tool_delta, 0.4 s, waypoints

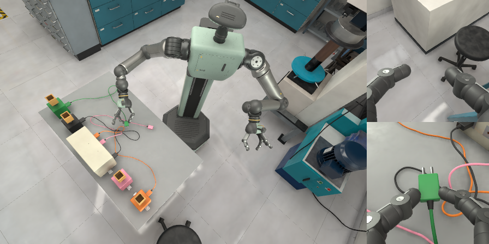R -211 1134 570, 16 54 -83, -97 -5 -23, 19, tips 0 -17 144, 23 78 145, 0 20 146, -23 83 143. L 531 962 364, 7 57 -82, -100 -1 -9, 39, tips 0 29 145, 23 -98 133, 0 -27 146, -23 -102 129. Base. Camera 1220, 12 88 46, 99 -14 0

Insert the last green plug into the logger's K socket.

R521520540470498519485t500519492i500499500m500471487r500496501 L500500500500500500501t500500500i500496496m500500500r500501500 B500500500
